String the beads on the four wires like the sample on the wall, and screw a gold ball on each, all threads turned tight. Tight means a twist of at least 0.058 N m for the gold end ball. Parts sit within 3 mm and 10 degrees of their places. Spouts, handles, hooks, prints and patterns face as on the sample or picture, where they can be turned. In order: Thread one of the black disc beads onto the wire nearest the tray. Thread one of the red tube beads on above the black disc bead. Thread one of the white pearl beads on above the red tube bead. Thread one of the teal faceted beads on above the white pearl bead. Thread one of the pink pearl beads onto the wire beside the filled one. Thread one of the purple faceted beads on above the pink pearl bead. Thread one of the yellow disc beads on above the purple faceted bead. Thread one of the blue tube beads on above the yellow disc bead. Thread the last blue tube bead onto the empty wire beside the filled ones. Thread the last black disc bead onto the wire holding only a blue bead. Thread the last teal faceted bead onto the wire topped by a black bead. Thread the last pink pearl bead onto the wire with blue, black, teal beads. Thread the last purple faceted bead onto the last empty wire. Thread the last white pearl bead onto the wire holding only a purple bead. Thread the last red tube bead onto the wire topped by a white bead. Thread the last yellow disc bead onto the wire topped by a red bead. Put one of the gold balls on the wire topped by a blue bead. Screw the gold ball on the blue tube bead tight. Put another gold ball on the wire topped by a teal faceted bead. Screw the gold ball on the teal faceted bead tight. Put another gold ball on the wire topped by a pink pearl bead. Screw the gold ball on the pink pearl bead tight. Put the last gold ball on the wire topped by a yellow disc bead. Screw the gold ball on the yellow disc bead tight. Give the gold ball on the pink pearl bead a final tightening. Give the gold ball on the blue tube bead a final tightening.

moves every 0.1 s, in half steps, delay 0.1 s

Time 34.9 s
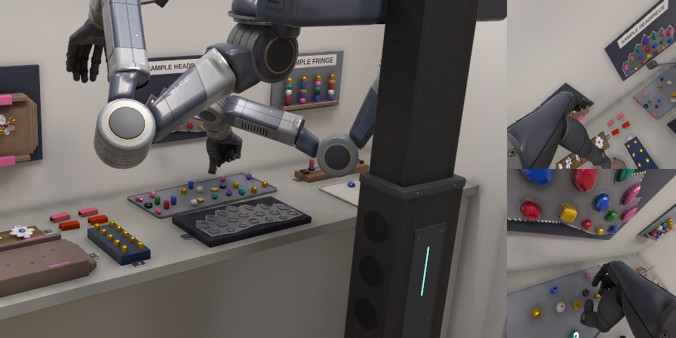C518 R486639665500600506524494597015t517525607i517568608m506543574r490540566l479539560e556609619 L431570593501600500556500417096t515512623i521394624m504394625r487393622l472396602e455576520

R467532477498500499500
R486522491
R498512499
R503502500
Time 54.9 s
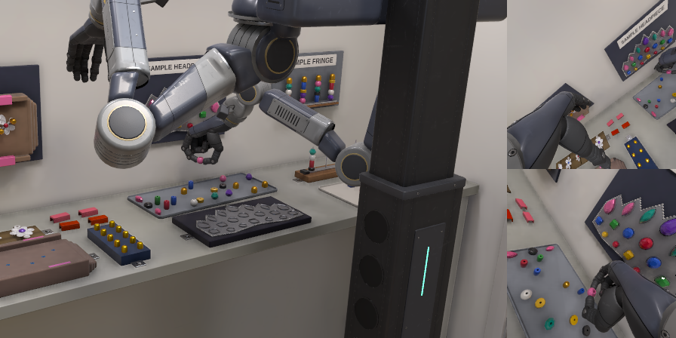C518 R480633666495600502409494541004t518532607i518560608m506543565r490540558l479540553e571617625 L431570593501600500556500417096t515512623i521394624m504394625r487393622l472396602e455576520

R608482558
R608484558
R608484558t499503498r500502499
R608486558
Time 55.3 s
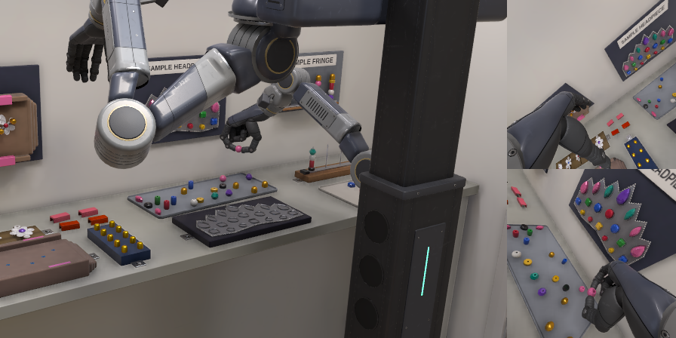C518 R504628679495600502409494541004t518532607i518560608m506544564r490541558l478541552e580619625 L431570593501600500556500417096t515512623i521394624m504394625r487393622l472396602e455576520

R608488558
R607490559
R607492559e490496515
R608492558
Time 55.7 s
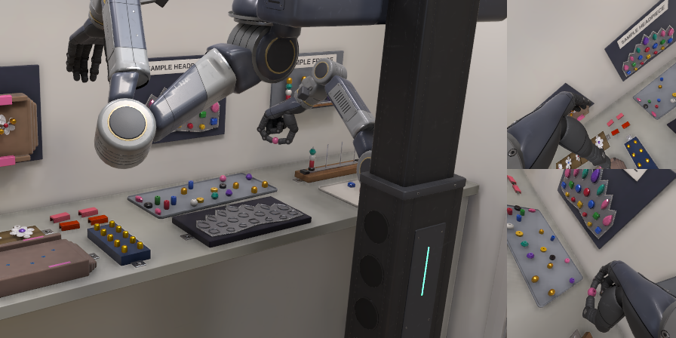C518 R528626692495600502409494540004t517533606i518560608m506544564r490543557l478541552e583620627 L431570593501600500556500417096t515512623i521394624m504394625r487393622l472396602e455576520

R607496556501500498500
R603498555
R589500547
R571502537
